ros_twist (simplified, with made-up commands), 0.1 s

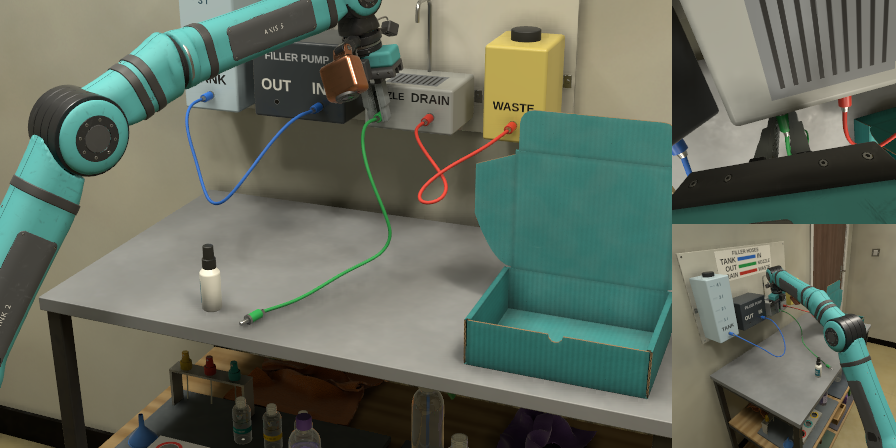R 939 -237 254, 15 -14 -98, 21 -96 17, 14. Base. Camera -632 -1334 809, 74 56 -37, 60 -80 -2

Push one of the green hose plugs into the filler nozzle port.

twist: {linear: {x: 0.046, y: 0.011, z: 0.002}, angular: {x: 0.04, y: -0.04, z: 0.00}}
gripper: {position: 0.000}
cmd_vel: {linear: {x: 0.000, y: 0.000}, angular: {z: 0.00}}
